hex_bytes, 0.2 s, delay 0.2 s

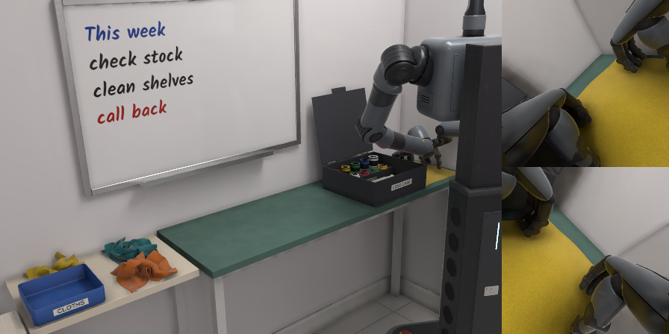R 778 721 2176, 6 100 6, -63 -1 78, 47, tips 12 0 123, 25 64 124, 6 64 124, -14 64 121. L 634 722 2079, 1 100 3, 36 2 -93, 47, tips 12 0 123, 25 -64 125, 6 -64 125, -14 -64 121. Base. Camera 740, -1 30 95, 100 5 0

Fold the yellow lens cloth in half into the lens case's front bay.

8047F680B8008008008248008008008008008008008008008008008008007FF813800800800821800800800800800800800800800800800800800800800
